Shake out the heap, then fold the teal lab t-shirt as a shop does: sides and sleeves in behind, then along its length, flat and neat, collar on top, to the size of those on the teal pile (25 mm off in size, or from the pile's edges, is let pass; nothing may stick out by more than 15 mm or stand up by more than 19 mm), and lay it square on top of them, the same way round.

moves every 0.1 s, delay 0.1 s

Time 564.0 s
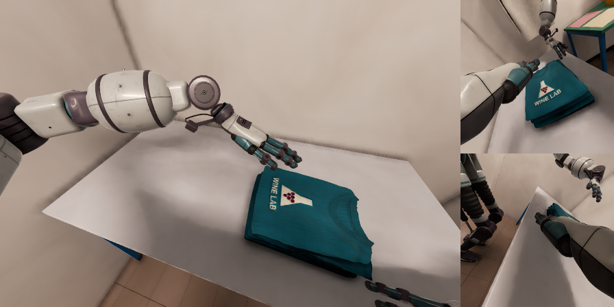C543 R611636250483598512410480539035t572628591i538677619m506690626e653511156 L516590336518598494406519530035t573372592i538323619m507311625e376546321 E509543

R501500505
R501500505
R501500505
R502500505
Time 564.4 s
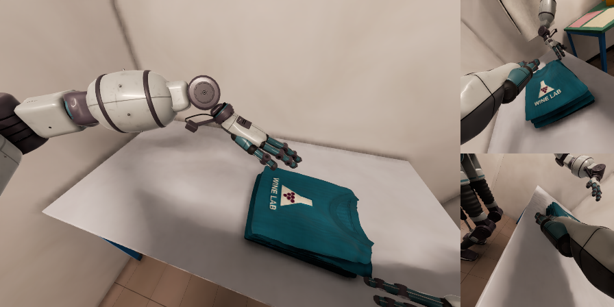C543 R612636252484598512410481539035t572628591i538677619m506690626e654512157 L516590336518598494406519530035t573372592i538323619m507311625e376546321 E509543

R502500505
R501500504
R501500504
R501500503
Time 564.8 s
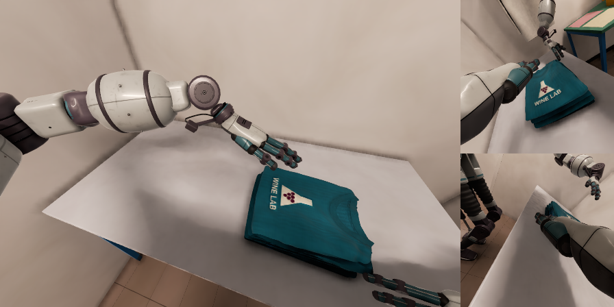C543 R612636254484598512410480539035t572628591i538677619m506690626e655513158 L516590336518598494406518530035t573372592i538323619m507311625e376546321 E509543

R501500502
hold
R500500501
hold
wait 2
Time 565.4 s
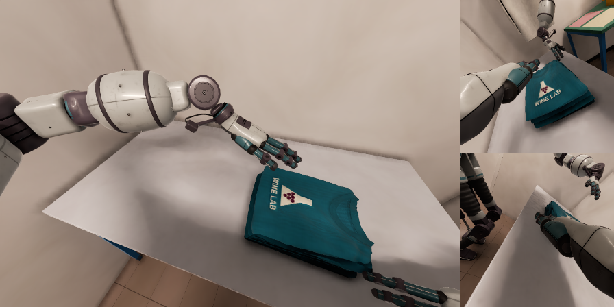C543 R613636255484598512410480538035t572628591i538677619m507690626e655513159 L516590336518598494406519530035t573372592i538323619m507311625e376546321 E509543

hold
Rm498499499
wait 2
Rm498500500
hold
Rm498500501
Rm498499502
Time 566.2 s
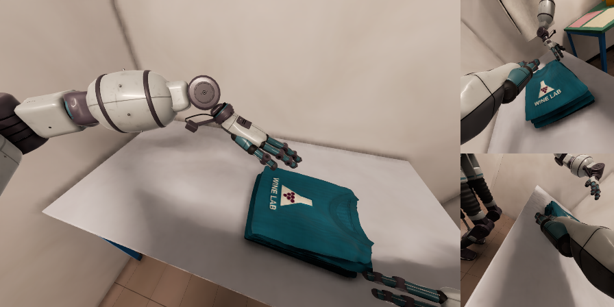C543 R613636255484598512410480538035t572628591i538677619m506689625e655513159 L516590336518598494406519530035t573372592i538323619m507311625e376546321 E509543

Rm498500501
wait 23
R504499501
R509498501
R514497500
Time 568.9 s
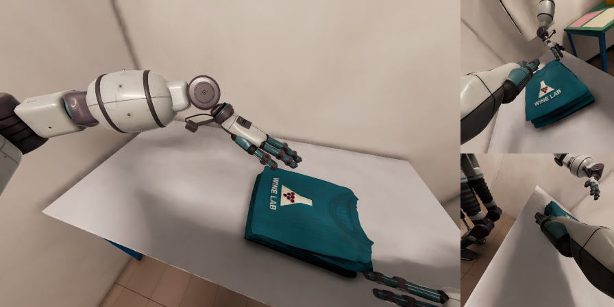C543 R614635255484598513410480538035t572628591i538677619m505690626e655513159 L517590336518598494406519530035t573372592i538323619m507311625e376546321 E509543

R518497498m500500501
R521497496m501500500
R523498494
R524499498
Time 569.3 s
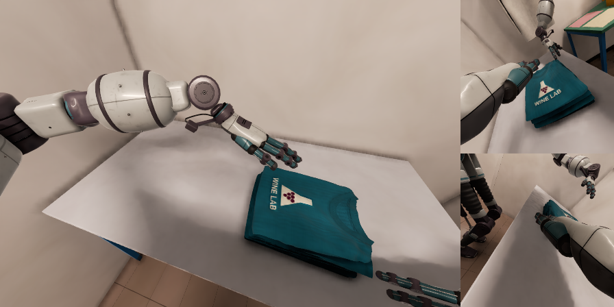C543 R621634254484598512410480539035t572628591i538677619m505689627e654513157 L516590336518598494406519530035t573372592i538323619m507311625e376546321 E509543

R524500503
R522500508m500499500
R521501512500500500500
R522501513m500505494
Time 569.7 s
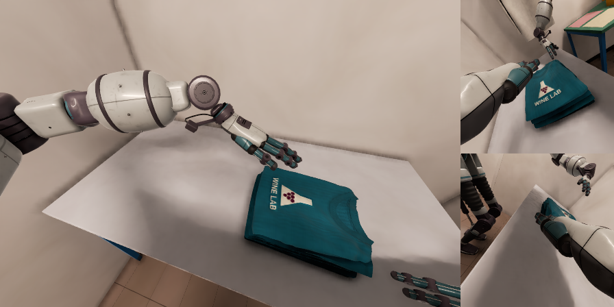C543 R631634256484598512410480539032t572628591i538677619m506684633e655514157 L516590336518598494406519529035t573372592i538323619m507311625e376546321 E509543

R521502514
R517502516500500500500
R512503520500499500500m500499500
R509504523501498500500m500499500
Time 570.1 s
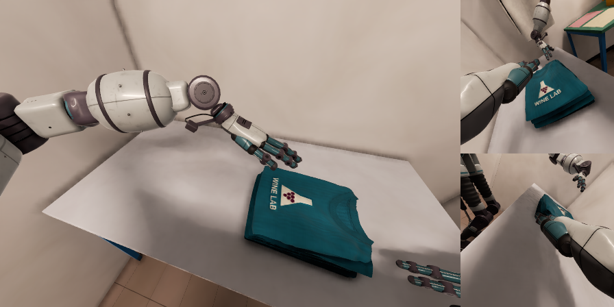C543 R639635262483598513410479538034t572628591i538677619m506687630e657518162 L516590336518598494406518530035t573372592i538323619m507311625e376546321 E509543

R507505524501498501500
R506506524501498501500m500507492
R506505524501498500500
R506504524501498500500
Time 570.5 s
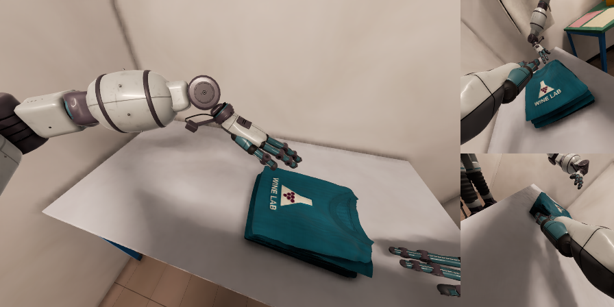C543 R641637272481597513409478535033t572628591i538677619m506685632e661524169 L516590336518598494406518530035t573372592i538323619m507311625e376546321 E509543

R506504524501498501500m500500499
R506505525502498501500m500500499
R506505524502498500500m501500500
R506505522501498500500m500505493
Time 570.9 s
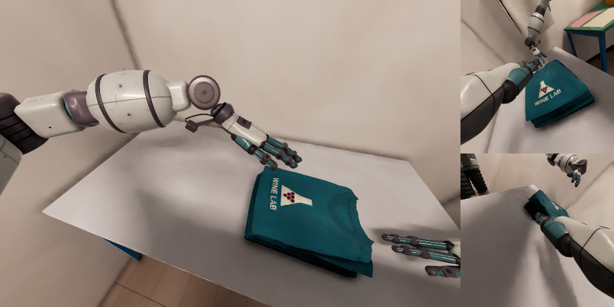C543 R644638282480597514408476532032t572628591i537677619m506684633e664531177 L516590336518598494406518530035t573372592i538323619m507311625e376546321 E509543

R505505520501498500500
R504503516
R503502511501499500500
R501501506m500499500
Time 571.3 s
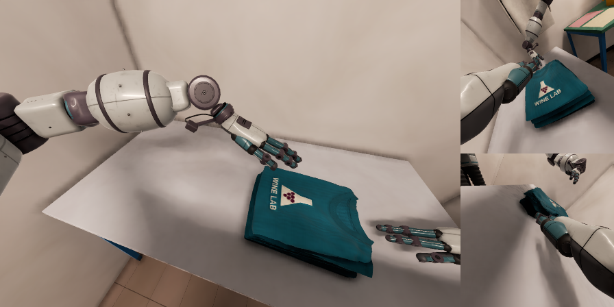C543 R646640289479597515408475530033t572628591i537677619m506685631e666536184 L516590336518598494406518530035t573372592i538323619m507311625e375546321 E509543

Rm500504495
hold
R500500499
hold
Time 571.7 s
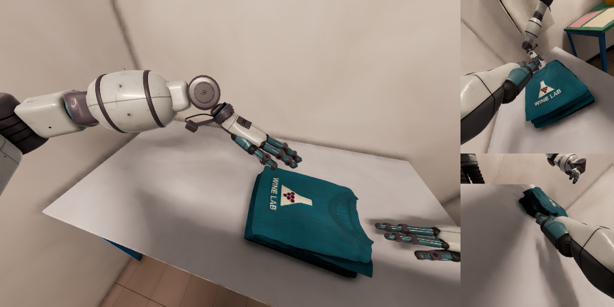C543 R646640291479596515408475529033t572628591i538677619m506685631e666537185 L517590336518598494406519530035t573372592i538323619m507311625e376546321 E509543

Rm500499500
R499500500
R497500499m500504494
R495499499
R494499498
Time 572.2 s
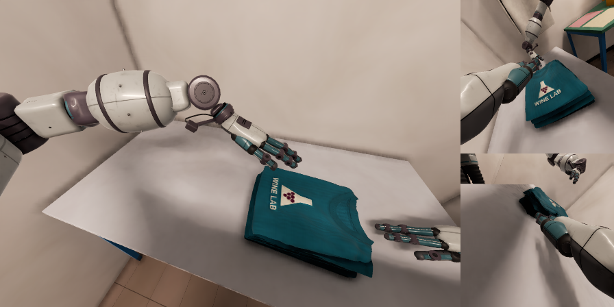C543 R645640290479597515408475529031t572628591i538677619m506682635e666536185 L516590336518598494406519530035t573372592i538323619m507311625e376546321 E509543

R494499499
R494500499
R494500499
R494500498m500499500
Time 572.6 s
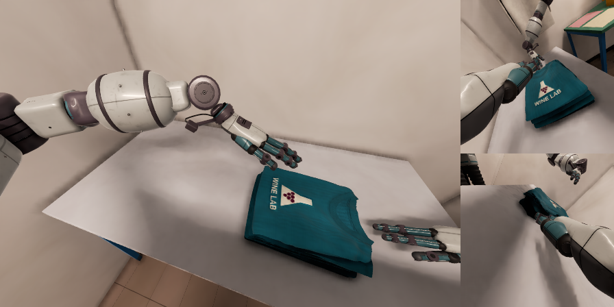C543 R643640290479597515408475529033t572628591i537677619m506686631e666536184 L516590336518598494406519530035t573372592i538323619m507311625e376546321 E509543

R495499499m500504495
R494499499
R494499500
R494500501
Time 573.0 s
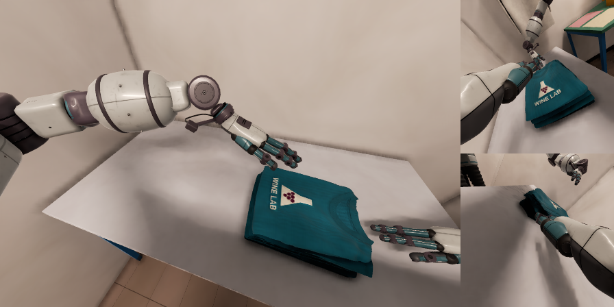C543 R641640289479597515408475529033t572628591i537677619m506685632e666535184 L516590336518598494406519530035t573372592i538323619m507311625e376546321 E509543

R494500502m500499500
R494500501
R494500501m500504494
R494500502
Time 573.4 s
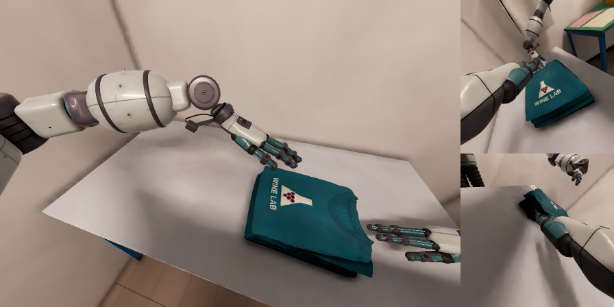C543 R638640290479597515408475529032t572628591i537677619m506682634e666535184 L516590336518598494406519529035t573372592i538323619m507311625e376546321 E509543

R494500502
R494500502m500507491
R501500500m500507491
Rm500507491
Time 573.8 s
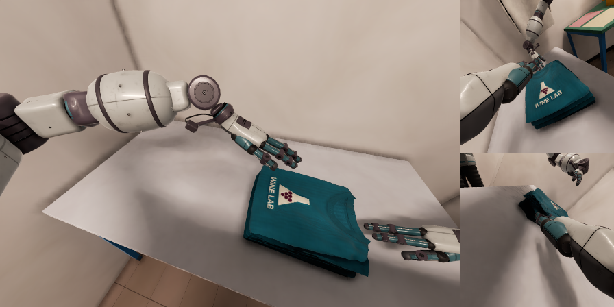C543 R636640290479597515408475529033t572628591i538677619m506685632e666535184 L516590336518598494406518530035t573372592i538323619m507311625e376546321 E509543

Rm500505493
Rm500500499
hold
Rm500499500
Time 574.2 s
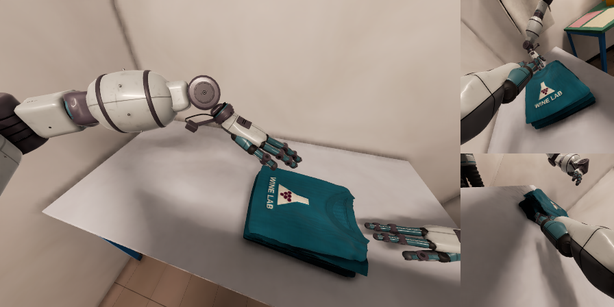C543 R637640290479596515408475529034t572628591i538677619m506687630e666535184 L516590336518598494406519530035t573372592i538323619m507311625e376546321 E509543

Rm500505494
hold
hold
R505498499
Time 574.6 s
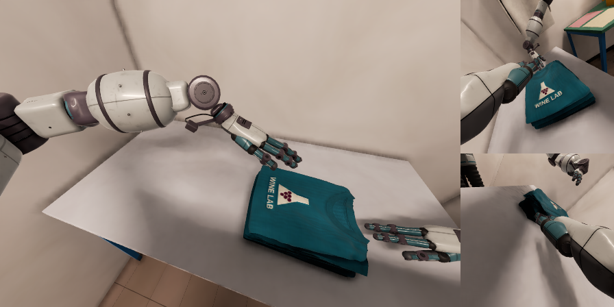C543 R637640290479597515408475529033t572628591i538677619m506686631e666535184 L516590336518598494406519530035t573372592i538323619m507311625e376546321 E509543

R511494498m500499500
R512486500499500499500
R508478503
R503470508498500499500m500507492
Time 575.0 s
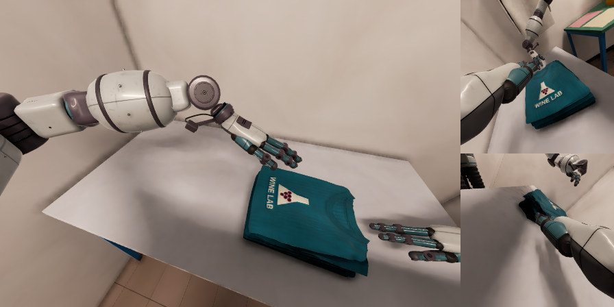C543 R640637290479597515408475529032t572628591i538677619m506683634e666534183 L516590336518598494406519529035t573372592i538323619m507311625e375546321 E509543

R499464510497499499500
R497460512497499499500
R495461512497499499500m500500499
R488464512m500500499
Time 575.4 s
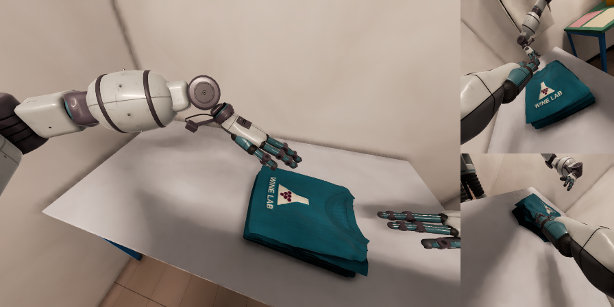C543 R640623293480597511407478529034t572628591i537677619m506688629e665533182 L517590336518598494406519530035t573372592i538323619m507311625e376546321 E509543

R480467512498500500500m500500499
R476468511m500505493
R475469511499500500500
R475469511499500500500
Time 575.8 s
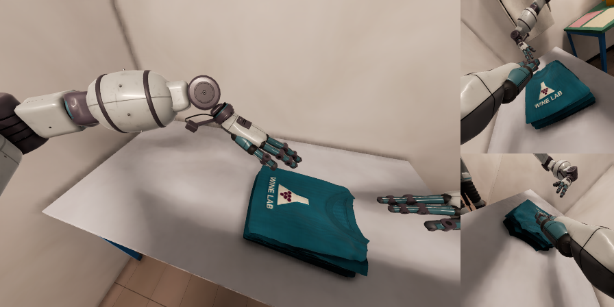C543 R633609298481598509407480529032t572628591i537677619m506684633e665532182 L516590336518598494406518530035t573372592i538323619m507311625e376546321 E509543

R475469512
R477471511499500501500
R479474509498499501500m500499500
R483480507m500504495
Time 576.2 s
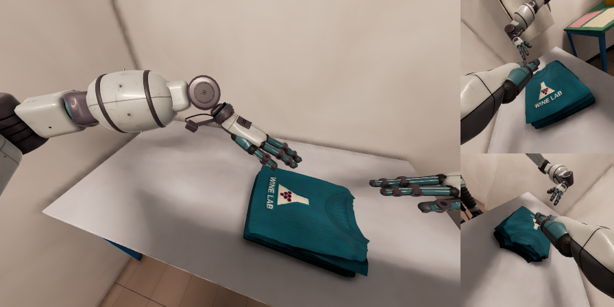C543 R623596302482598507407480530033t572628591i538677619m506686631e666533185 L517590336518598494406518530035t573372592i538323619m507311625e376546321 E509543

R488485506
R493492503500500500500
hold
R500500500m500499500
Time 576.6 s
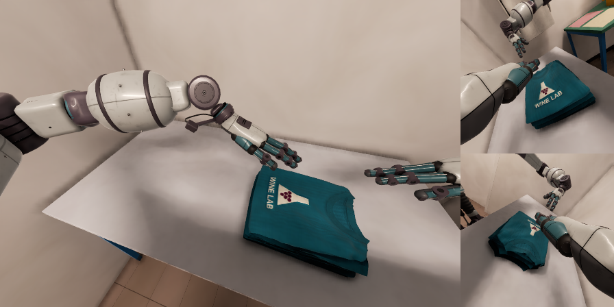C543 R618589305481598506406481529033t572628591i537677619m506686631e667534187 L517590336518598494406518530035t573372592i538323619m507311625e376546321 E509543

hold
Rm500504494
R502498498 L495498500
R505496496500501500500 L489496500500499500500
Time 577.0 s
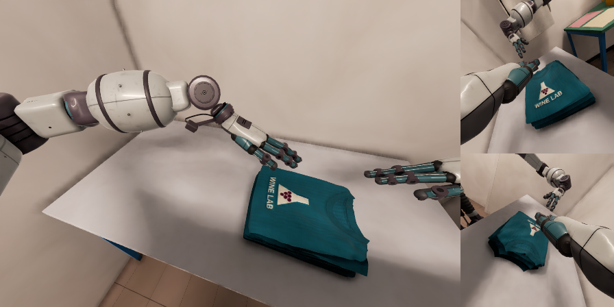C543 R618589305481598506406481529032t572628591i537677619m506682634e667535188 L516590336518598494406519530035t573372592i538323619m507311625e376546321 E509543

R509492493500502499500 L482492500500498501500
R511490491500503499500m500499500 L477490500500497501500
R514488490500504499500m500504495e497495485 L472488500500496501500e477491482
R515487489499504499500 L469487501500496501500e474491479
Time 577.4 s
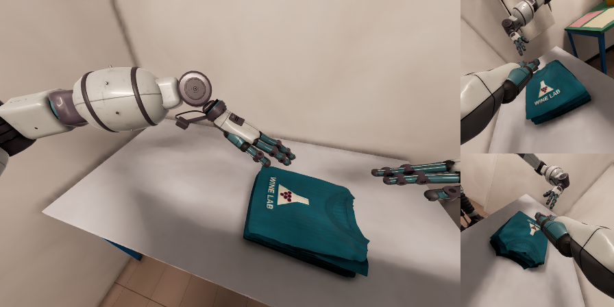C543 R621587302482598506407481532033t572628591i537677619m506685632e666532184 L510587336517598495405518527035t573372592i538323619m507311625e370545317 E509543

R516486488499504499500 L468486501500496501500e475491478
R516487487499504499500 L467486501500496501500
R516487488500504499500m500499500 L467486501500496501500
R516487488500504499500 L468487501500497502500
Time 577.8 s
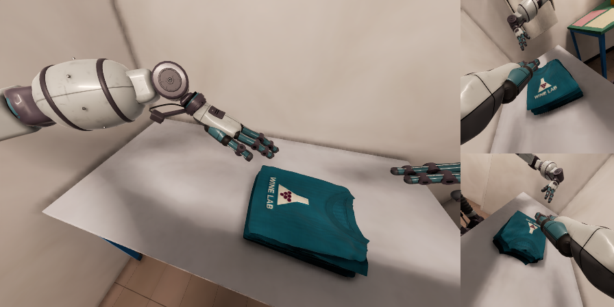C543 R628581297484598506409483537034t572628591i538677619m506686630e664530177 L497582337517599496404517521035t573372592i538323619m507311625e359542307 E509543

R515488489499503498500m500499500 L470488501500497502500
R514489490499503499500m500507492 L473489501500497501500e483494480
R511491493499502499500 L479491501500497501500e487494484
R508493495500502499500 L485493501500498501500e490495488
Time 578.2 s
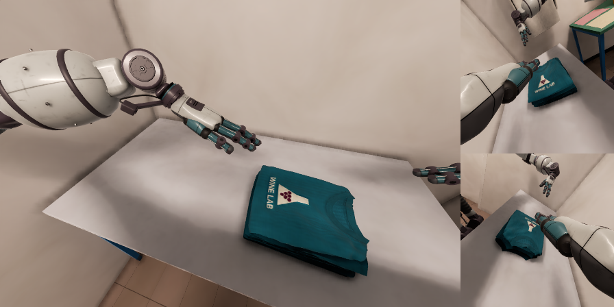C543 R634576293486599507410484542031t572628591i538677619m506682635e662527171 L484576337516599498403516517035t573372592i538323619m507311625e351540298 E509543

R504497498 L492496501
R502500499m500500499 L497499500
hold
R500500500m500499500
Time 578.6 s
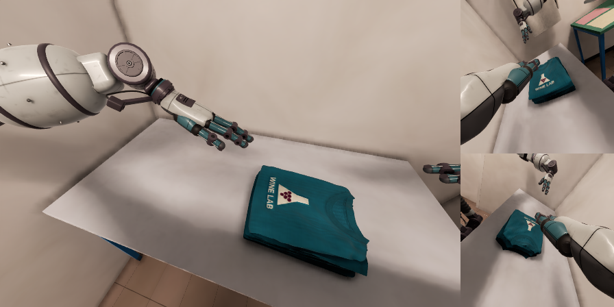C543 R636575291487599507411485543034t572628591i538677619m506686630e662526169 L480575337515599498402515515035t573372592i538323619m507311625e348539295 E509543

Rm500505493
hold
hold
hold
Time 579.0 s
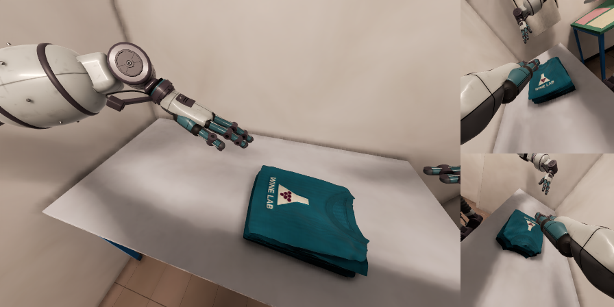C543 R636574291487599507411485543033t572628591i537677619m506685632e661526169 L480575337515599498402515515035t573372592i538323619m507311625e348539295 E509543

hold
Rm500499500
Rm500504495
hold
hold
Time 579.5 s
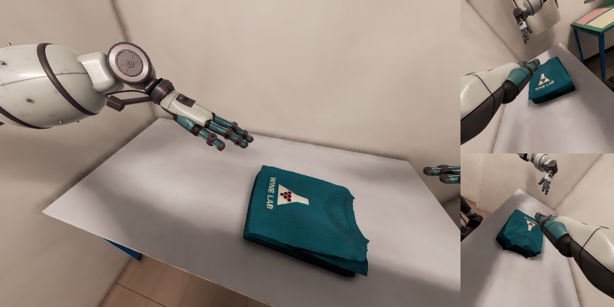C543 R636574291487599507411485543032t572628591i537677619m506684633e661526169 L480575337515599498402515515035t573372592i538323619m507311625e348539295 E509543

hold
Rm500499500
hold
Rm500504494
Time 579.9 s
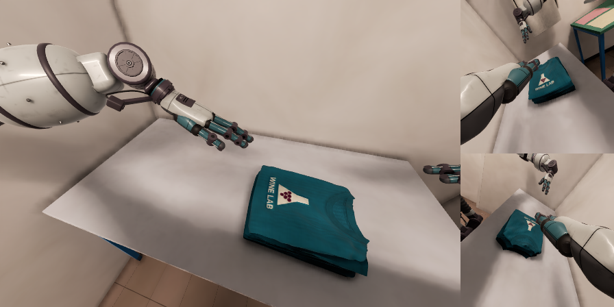C543 R636574291487599507411485543033t572628591i538677619m506685631e661526169 L480575337515599498402515515035t573372592i538323619m507311625e348539295 E509543

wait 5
Rm500499500
Rm500504495
hold
hold
hold
Rm500499500
hold
Rm500504494
hold
hold
hold
Rm500499500
done
